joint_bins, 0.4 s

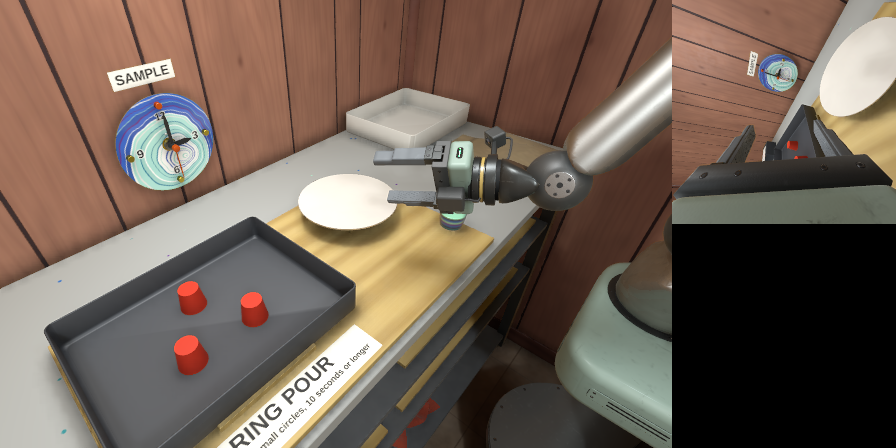R joints -17 0 31 144 36 -48 -134, 432 292 189, 91 37 -18, -1 -43 -91, 84. Torso joints 407. Camera 137 710 490, 56 -57 -61, -72 -69 -2

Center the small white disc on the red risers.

113 160 138 131 185 67 145 195 128
